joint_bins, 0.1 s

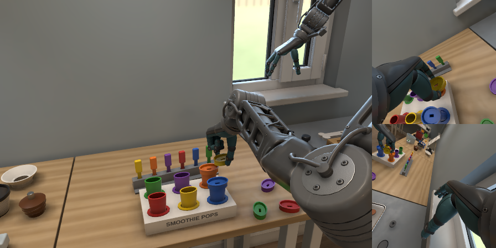R joints 3 139 -39 138 37 4 70, 355 -379 293, 0 0 -100, 91 42 0, 96, tips 15 -12 123, 21 106 124, 4 106 125, -13 107 122. L joints 33 48 -61 119 33 -59 30, 454 105 140, 1 1 -100, -81 58 0, 20, tips 15 -22 124, 16 -69 125, 7 -44 63, -10 -41 57. Torso joints 522. Base. Camera 235 801 568, 40 -83 -40, -91 -42 -4

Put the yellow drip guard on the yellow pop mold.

128 128 128 128 128 128 128 255 128 128 128 128 128 128 128 128 128 128 128 128 133 139 128 120 155 141 97 14 128 128 128 128 128 128 128 128 128 128 128 128 128 128 128 128
